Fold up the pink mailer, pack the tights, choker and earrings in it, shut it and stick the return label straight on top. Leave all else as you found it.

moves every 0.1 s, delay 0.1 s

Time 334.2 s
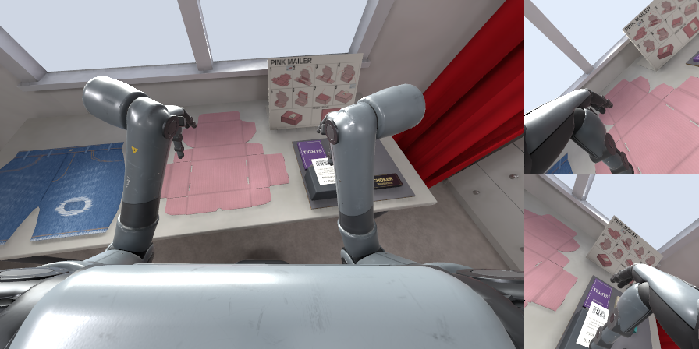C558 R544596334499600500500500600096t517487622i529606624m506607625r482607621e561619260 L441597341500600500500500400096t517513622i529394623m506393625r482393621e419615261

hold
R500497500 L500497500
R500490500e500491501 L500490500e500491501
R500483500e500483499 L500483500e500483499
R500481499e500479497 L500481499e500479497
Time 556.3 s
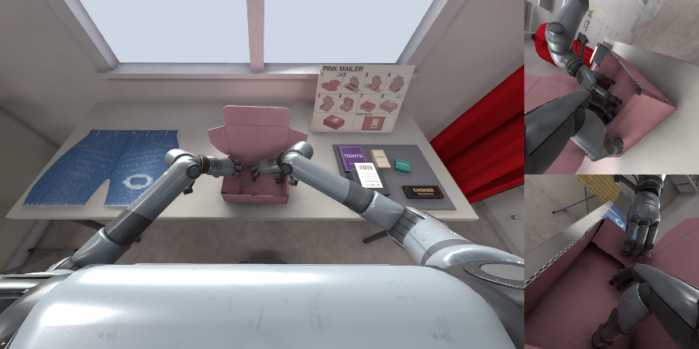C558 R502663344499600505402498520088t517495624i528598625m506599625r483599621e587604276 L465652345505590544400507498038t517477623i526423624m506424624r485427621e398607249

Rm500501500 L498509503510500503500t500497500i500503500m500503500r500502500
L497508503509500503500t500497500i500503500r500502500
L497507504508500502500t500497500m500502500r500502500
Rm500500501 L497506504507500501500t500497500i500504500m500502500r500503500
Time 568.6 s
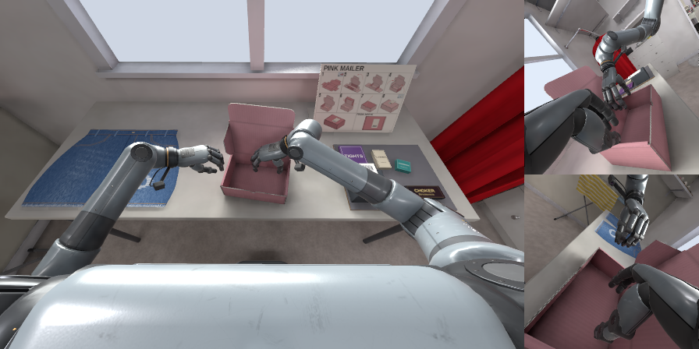C558 R503639342499600502402499520071t517503624i528591625m506591625r484589621e593598278 L457631336540591514415542469013t516468624i525438625m506438625r486438621e393603240

R521491500497502505500t500504500i500496500m500495500r500495500 L492501493497499509500t500502500i500499500m500499500r500499500
R524494501497502506500t500503500i500496500m500495500r500496500 L496501493497499509500t501506500i501494500m500494500r499494500
R526495501497502506500t500503500i500496500m500495500r500495500 L499501493497500509500t501502500i500499500m500499500r500499500
R526495501497502506500t500503500i500496500m500495500r500496500 L504501493497501509500t500507500i501493500m500493500r499493500
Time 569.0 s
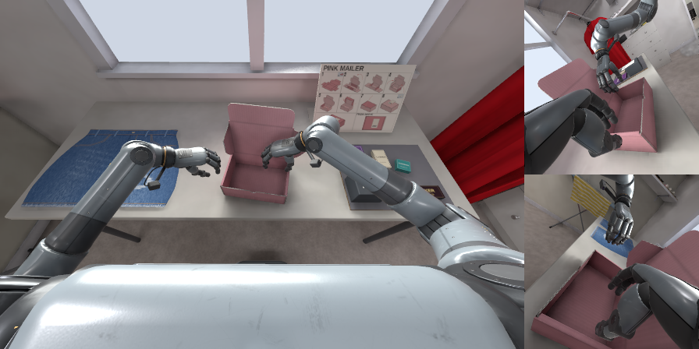C558 R512635342491600498403492523061t517508624i527586625m506585625r484584621e599596273 L454631333527596510411529465023t517473624i525433625m506433625r486433621e389599239

R527495501497502506500t500504500i500496500m500495500r500495500 L509500493497501509500t500502500i500499500m500499500r500499500
R527496501497502506500t500504500i500495500m500495500r500496500 L514500493497502509500t500506500i501494500m500494500r499494500
R527496501497502506500t500506500i500495500m500494500r500495500 L518500494497503509500t500501500i500499500m500499500r500499500
R527495501497503506500t500504500i500495500 L522500495497504509500t500506500i501494500m500494500r499494500
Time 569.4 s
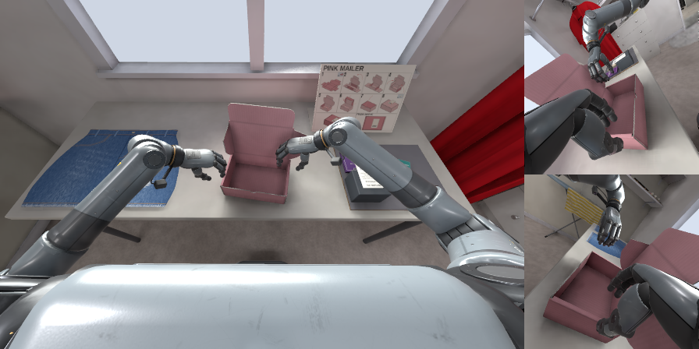C558 R524633342481598495405483527051t517512624i527581625m506578625r485578621e605594267 L458632330513599505407514467033t517478624i526429625m506429625r485428621e387596243

R526496500497503506500t500506500i500495500m500494500r500495500 L526500495496505509500t500502500i500499500m500499500r500499500
R527496500496502506500i499495500 L528500496496505510500t500507500i501494500m500494500r499494500
R527495501496502506500t500504500i499494500m500495500r500495500 L529501498497504510500t500501500i500499500m500499500r500499500
R527495502497502506500t500504500i499494500r500496500 L533502501497505510500t500506500i501494500m500494500r499494500
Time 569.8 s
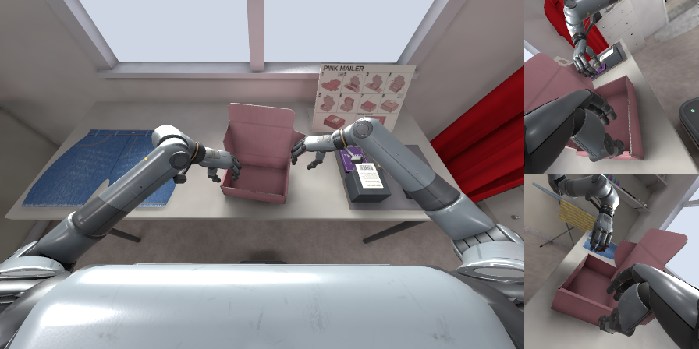C558 R535631342472595491408476532038t517518624i526574625m506572625r485573621e609592261 L469632328498600500404498473042t517483624i526424625m506424625r485424621e389597254

R526496501497502506500t500505500i499494500m500495500r500495500 L536503505497505511500t500501500i500499500m500499500r500499500
R523497505497502506500t500505500i500495500r500496500 L536511510498505511500t500507500i501494500m500493500r499494500
R521499510498502505500t500505500i499494500m500495500r500495500 L534522515498505510500t500508500i501492500m500492500r499493500
R516500519499501503500t500505500 L522536519
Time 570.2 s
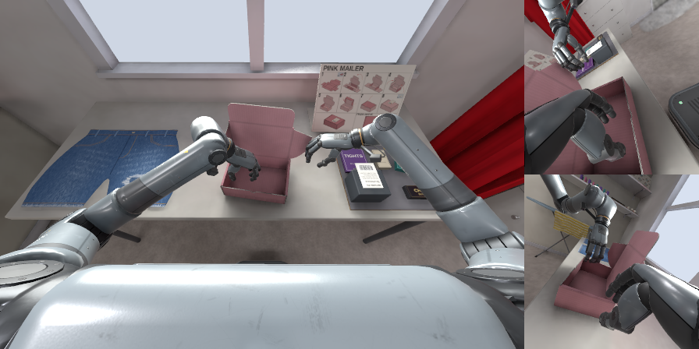C558 R546629344463592488412469535027t517523624i525567625m506567625r486567621e611591258 L483635331481598496404481480051t517487624i527419625m506419625r484419621e399599272

R510502527499501501500t500505500i499495500m500495500r500495500 L508545520500501501500
R505502532t500505500 L500542520
R503503534t499506500i500495500m500495500r500495500 L499532519r500499500
R502504534500500500500t499506500 L499524517
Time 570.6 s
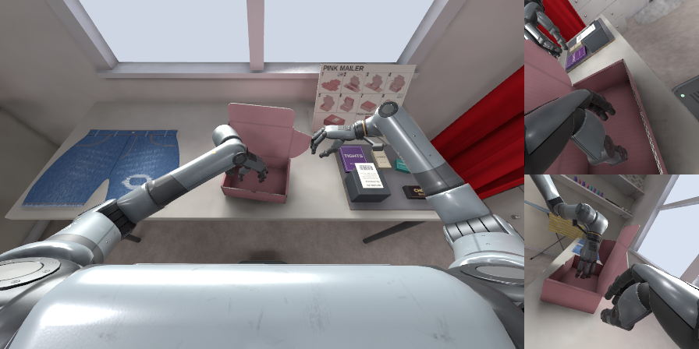C558 R550630356461591487413468537016t517529624i525562625m506561625r486562621e607591267 L487653340478597495404477482062t517492624i527414625m506414625r484414621e409601279

R499504532t500506500i500495500m500495500r500495500 L500517513
R487503523t500504499i500497499m500498499 L500508507
R474501512501500501500t501510497i499493498m500496498r501493500 L500502502
R468500503t500503500i500497500m500497500r500498500
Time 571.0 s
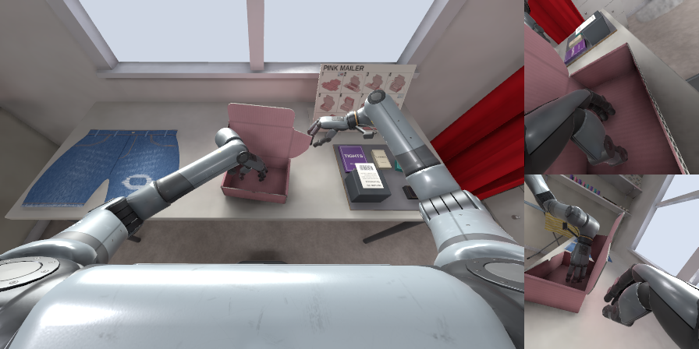C559 R546631367460591486413467536004t517536623i524556625m506557624r487556621e599590279 L487659344478597496404478482063t517493624i527414625m506414625r484414621e412602280

R468500499501501501500t500502501i500496501m500496501r500496500 L500499499500500500500
R474501498t500501501m500496500
R481500498i500497499m500499500
R490500498t501513495i499492496m500496498e501499500
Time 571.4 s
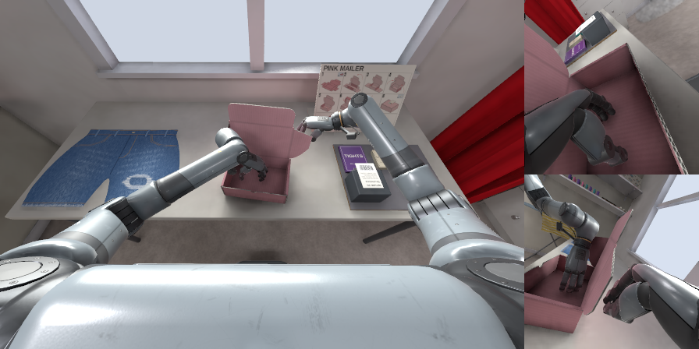C558 R534632368459590488413466537000t517539624i524553626m506552625r487552621e595593281 L487659344478597496404478482063t517493624i527414625m506414625r484414621e413602281

Rt502522491i499487494m500494497
Rt502514494i499491496m500496498
Rt501504499i500496499m500499500
Rt501500500i500498499m500500501
Ri500498499m500499500
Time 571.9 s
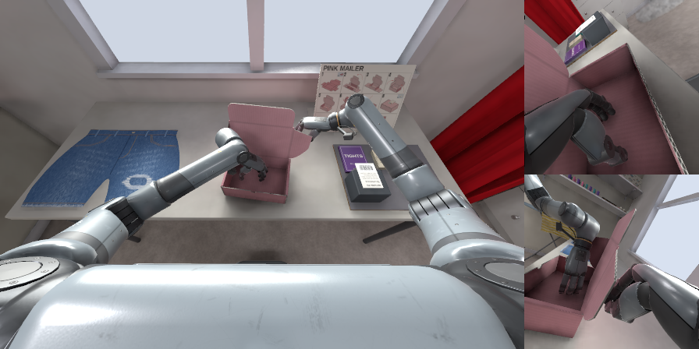C558 R532632367459590488414466537000t516541623i524552625m506551625r487552621e595593281 L487659344478597496404478482063t517493624i527414625m506414625r484414621e413602281

Rm500499499 L500499499
L500498498
hold
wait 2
L500503500
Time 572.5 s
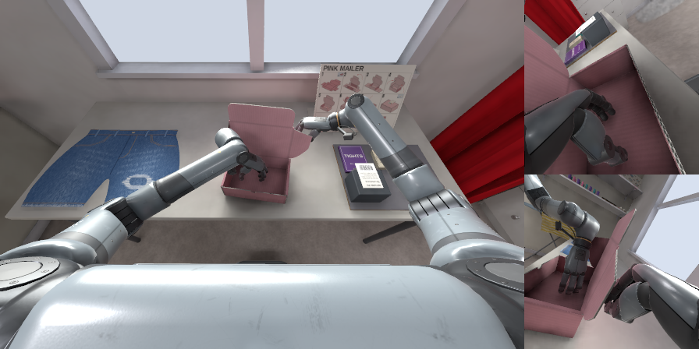C558 R532632367459590488414466537000t516541623i524552625m506551624r487552621e595593281 L487658344478597496404478482063t517493624i527414625m506414625r484414621e412602280

L500509500
L500512499
L500512499
L498513499i500499500m500499500
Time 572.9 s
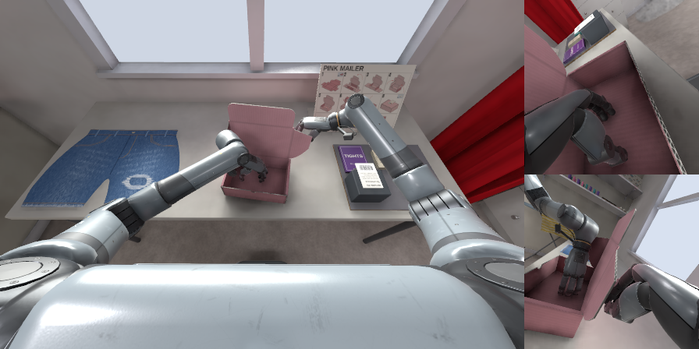C558 R532632367459590488414466537000t516541623i524552625m506551624r487552621e595593281 L488661344479598496404478482062t517493624i527415625m506415625r484414621e413603280

L497513499
L497513499i500497500m500497500
Li500496500
Li501495500m500496500
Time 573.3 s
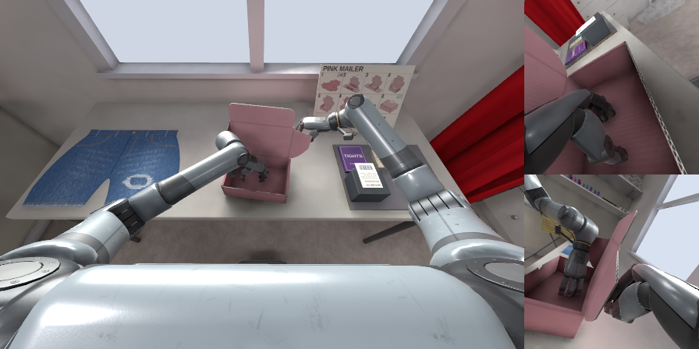C558 R532631367459590488414466537000t516541623i524552625m506551624r487552621e595593282 L488661345481598497404481482060t517493624i527417624m506416624r484414621e413603281

Li501494501m500495501
Li501493501m500494501
L496513499
L496514499i501492501m500494501
Li501491500
Lm500494501
L496515499i501490500m500494501
Li501489500
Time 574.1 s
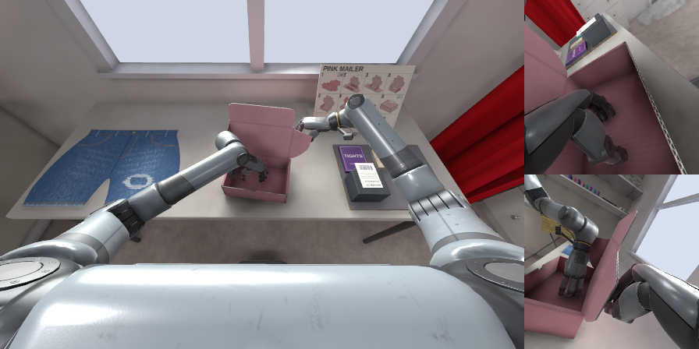C558 R532631368459590488414466537000t516541623i524552625m506551624r487552621e596593282 L488661345482598497403482483061t517493624i527417624m506415624r484414621e413603281

hold
Li501488500m500494501
hold
R502502499501500502500 Li501487500m500493502
R506503494503500506500
R508504487505500511500 Li501487500
R507504481506500514500 Li501486500
